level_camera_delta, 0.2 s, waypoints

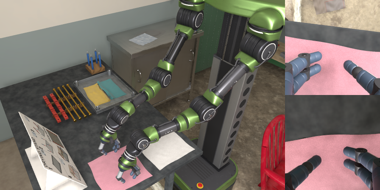R -176 1067 906, 1 100 0, 86 0 52, 37, tips 0 -28 146, 12 26 147, -12 26 147. L -71 1066 739, 0 100 0, -81 0 -58, 37, tips 0 28 146, 12 -26 147, -12 -26 147. Base. Camera 1918, 0 61 80, 100 0 0

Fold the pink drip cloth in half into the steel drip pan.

R500523499500500501500t500501500i500500500m500500500 L500524498500502500500t500500500i500500500m500500500
